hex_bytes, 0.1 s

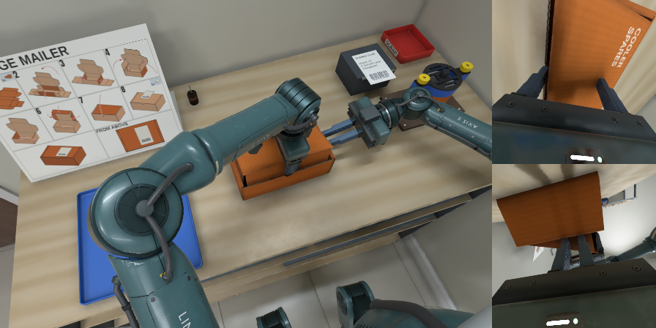R 171 587 376, -93 21 -29, 30 1 -95, 16. L 56 577 337, -4 99 14, -31 -15 94, 86. Base. Camera 678, -4 88 47, 100 5 0

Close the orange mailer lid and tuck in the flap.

7FF7FC8018017FB7F8ACE8097C47A28857F77FC385800800800
